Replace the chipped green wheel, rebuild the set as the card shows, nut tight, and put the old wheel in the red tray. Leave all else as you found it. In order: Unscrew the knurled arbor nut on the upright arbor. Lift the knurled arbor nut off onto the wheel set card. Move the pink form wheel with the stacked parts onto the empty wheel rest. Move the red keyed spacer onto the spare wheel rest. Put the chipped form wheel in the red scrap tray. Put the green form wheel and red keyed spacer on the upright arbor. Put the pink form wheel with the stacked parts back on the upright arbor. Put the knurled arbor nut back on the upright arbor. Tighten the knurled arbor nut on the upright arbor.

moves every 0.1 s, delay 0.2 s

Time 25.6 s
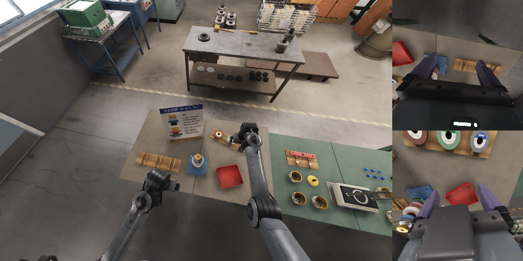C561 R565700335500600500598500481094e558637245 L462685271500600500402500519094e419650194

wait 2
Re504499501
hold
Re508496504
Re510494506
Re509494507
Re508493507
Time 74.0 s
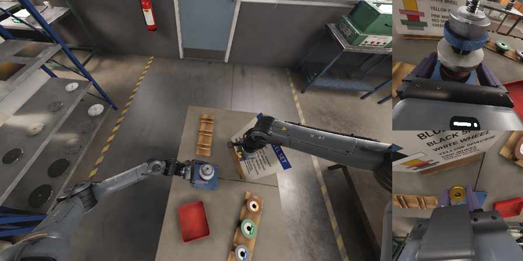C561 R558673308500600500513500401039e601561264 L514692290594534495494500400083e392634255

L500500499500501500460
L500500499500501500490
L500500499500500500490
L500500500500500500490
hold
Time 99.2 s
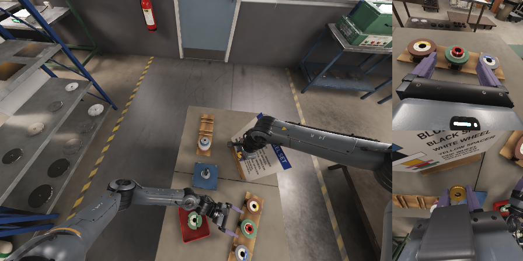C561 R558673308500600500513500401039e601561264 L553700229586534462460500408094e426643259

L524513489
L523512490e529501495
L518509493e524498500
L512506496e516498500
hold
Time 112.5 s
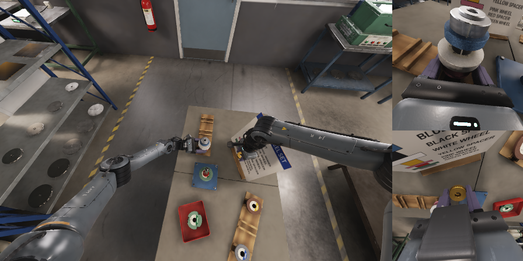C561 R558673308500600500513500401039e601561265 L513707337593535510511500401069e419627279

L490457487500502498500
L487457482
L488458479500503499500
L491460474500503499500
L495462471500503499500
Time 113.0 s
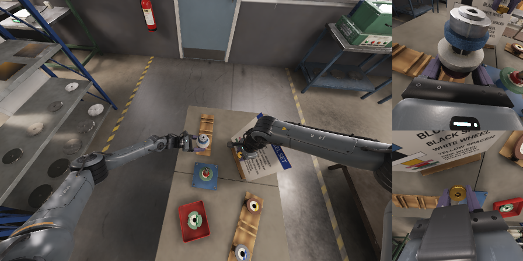C561 R558673308500600500513500401039e601561264 L508686331593535509510500400069e396617277

L498465466500504499500
L500466464500505499500
L501467463500504499500
L503470463500504499500
L507477461500505499500
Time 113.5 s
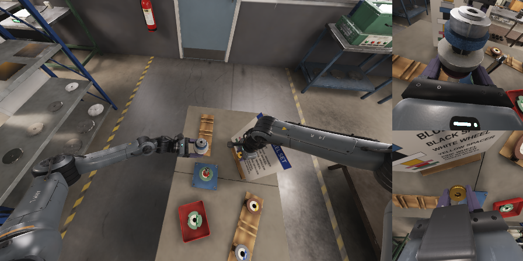C561 R558673308500600500513500401039e601561264 L506667314594535503503500400069e381609273

L511484461500505499500
L514493466500504499500
L515500473
L512502482500502499500
L507502490
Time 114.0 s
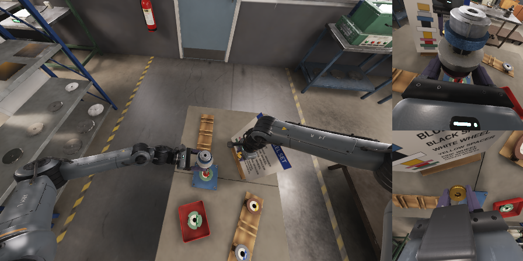C561 R558673308500600500513500401039e601561265 L511659294594535496496500400069e379610270

L503501497
L501499499
hold
L500498500500500499500
hold
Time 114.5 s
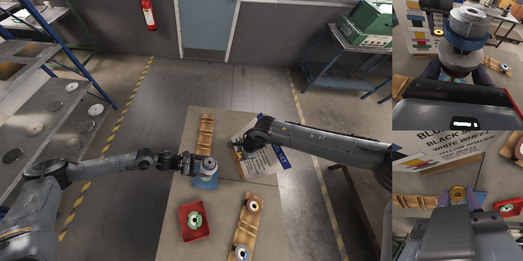C561 R558673308500600500513500401039e601561265 L514660289594535495494500400069e380611270

hold
L500503501
L500508501
L500513501
L500515501
L500516501
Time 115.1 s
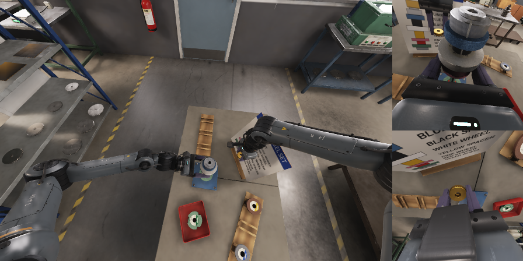C561 R558673308500600500513500401039e601561264 L514663290594535495494500400069e381613270

L500516501500500499500
L500517500
L499517500
L499517501
L500518501
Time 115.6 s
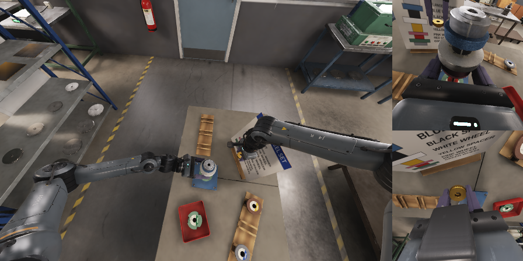C561 R558673308500600500513500401039e601561264 L514673290594534494494500400069e384617269

L500523500
L500528500
L500525500
L500519501
L500513500
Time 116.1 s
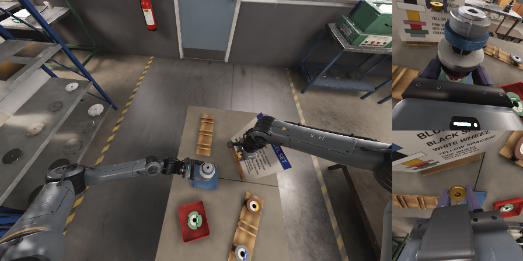C561 R558673308500600500513500401039e601561265 L514686290594534494494500400069e389622268

L499509500
L500503500
hold
hold
L500501501500500500525
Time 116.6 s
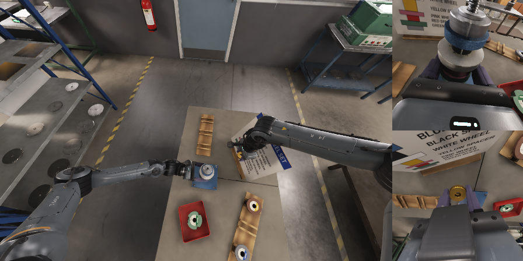C561 R558673308500600500513500401039e601561264 L514692290594534494494500400069e391624267

hold
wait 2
L500501500
hold
R497499499500499500500 L497499499
R492497497500497500500 L492496500
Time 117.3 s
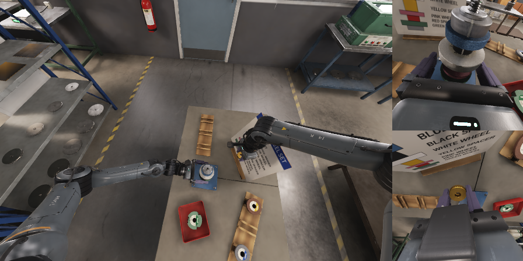C561 R558673308500600500513500401039e601561264 L514692290594534494494500400094e391624267

R482494493500492500500 L483492501
R471491489500487500500 L473486502
R460487485500482500500 L464480503
R451484481500477500500 L459475503
R446483479499474500500 L460474502
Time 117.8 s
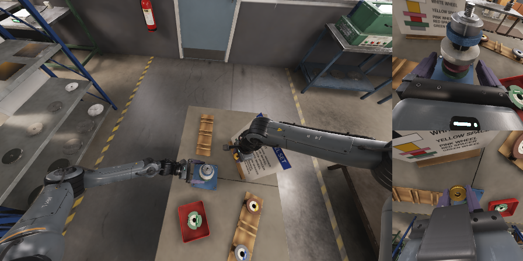C561 R549670304500600500528500404039e596558267 L505687290594534495494500400094e381617265

R445483478499473500500 L464475502
R450484479500476500500 L473480502
R457486482500480500500 L483487501
R469489487500484500500 L491493500
R480493492500490500500
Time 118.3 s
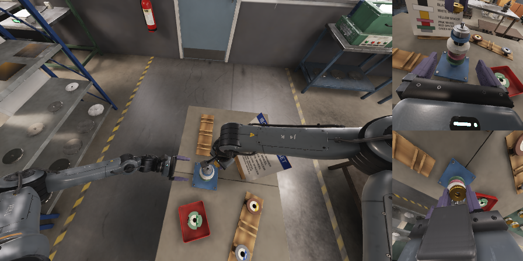C561 R520661293500600500568500427039e578552274 L486675291594534495494500400094e368605260

R489497496499495500500
R496499498 L501500500
R499499500
hold
hold
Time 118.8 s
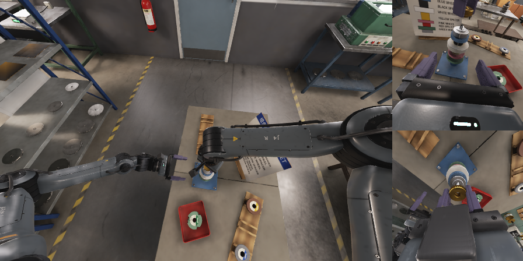C561 R512658290501600499578499437039e573551275 L485674291594534494494500400094e367604260

R501503500501497500500
R501506500501494500500
R500508500500493501500
R500509501500494501500
R500508500500496500500
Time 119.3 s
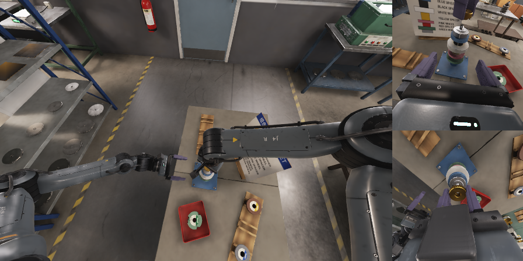C561 R512661290500600500582500442039e573552275 L485674291594534494494500400094e367604260

R500507500
R500506500
R500506500
hold
R500501500500503500500
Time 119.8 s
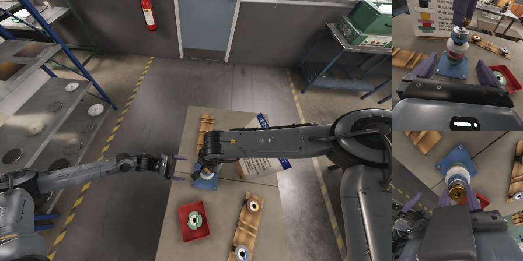C561 R512665290500600500584500445039e573554276 L485674291594534494494500400094e367604260

R500501500500520500500e502502500
R500501500500538500500
R500501500500551500500
R500501501500557500500
R500501501500560500500
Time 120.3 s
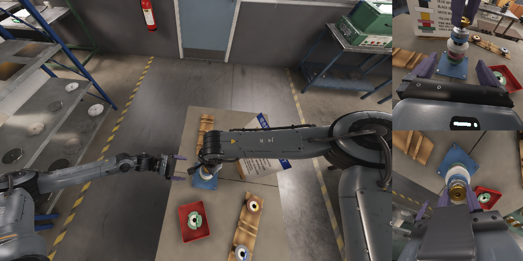C561 R512665290500600500548500412039e574557276 L485674291594534494494500400094e367604260

R500501501500560500500
R500501501500560500500
R500501501500560500500
R500501501500560500500e504511500
R500501501500560500500e500500500
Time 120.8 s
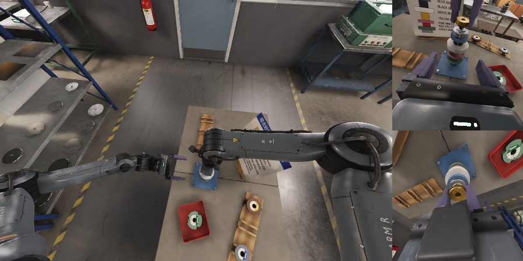C561 R512665290500600500442500418039e578566276 L485674291594534494494500400094e367604260

R500501501500560500500
R500501501500560500500e500499500
R500501501500559500500e499498500
R500501501500559500500e500500500
R500501501500560500500e500500500
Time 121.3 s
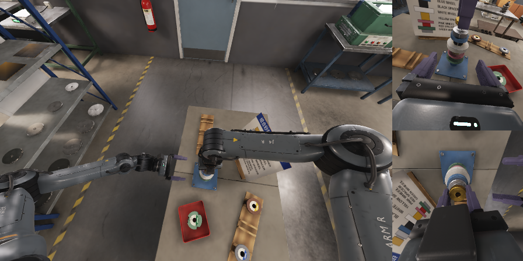C561 R512665290500600500401500517039e578567276 L485674291594534494494500400094e367604260

R500501501500560500500e501502500
R500501501500560500500e500500500
R501501501500559500500e502503499
R501501501500559500500e501498500
R501501501500559500500e501500500
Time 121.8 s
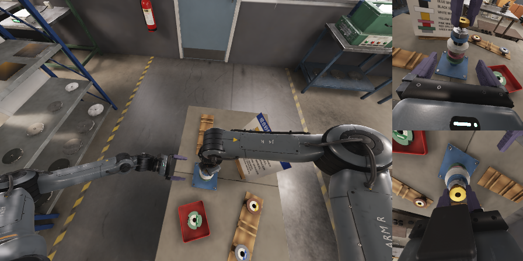C561 R512665290500600500473500596039e578568276 L485674291594534495494500400094e367604260

R501501501500559500500e500502500 Le499499500
R501501501500559500500e500500500 Le499500500
R501501501500554500500
R501501501500546500500
R501501500500528500500
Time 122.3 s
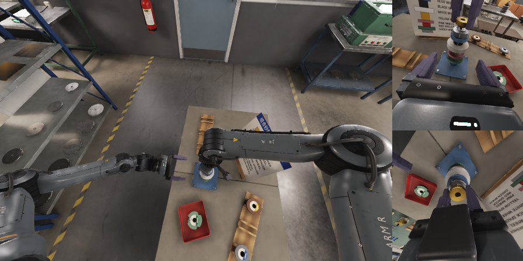C561 R512665290500600500573500569039e578568276 L485674291594534495494500400094e367604260

R500501500500510500500
hold
hold
R500500500
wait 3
R500500500500500500511
hold
hold
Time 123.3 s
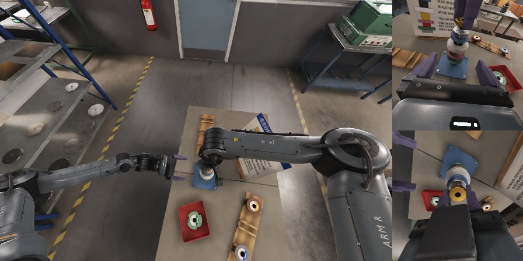C561 R512665290500600500588500548039e579570275 L485674291594534495494500400094e367604260

hold
hold
hold
R500500500500492500500e498492501
R500501500500474500500e495479502
R500501501500457500500
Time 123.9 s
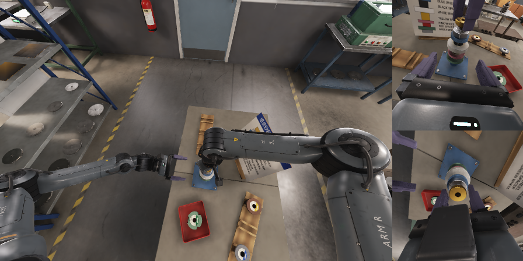C561 R512665290500600500587500550050e578569276 L485674291594534495494500400094e367604260

R500500500500447500500
R500500500500443500500
R501500500500441500500
R500500500500441500500
R500500500500441500500
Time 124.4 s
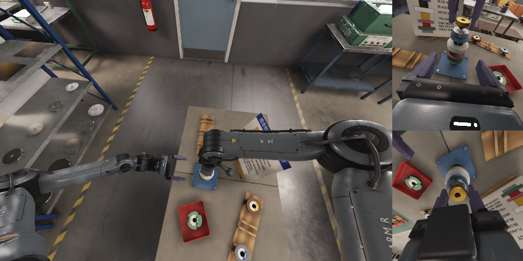C561 R512666290500600500516500599050e575561276 L485674291594534494494500400094e367604260

R500500500500441500500e492485500
R500500500500441500500
R500500500500441500500e490483499
R500500500500441500500
R500499500500442500500
